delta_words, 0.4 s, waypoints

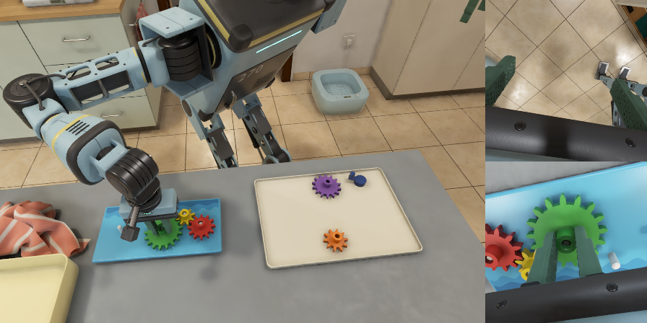R -211 632 346, 2 100 -1, -99 2 -11, 21. L 689 409 939, 0 100 0, -76 0 -65, 110. Base. Camera 673, -2 75 66, 100 3 0

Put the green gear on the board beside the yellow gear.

R down 1 tipaway 0 open 15 L right 0 B500500500
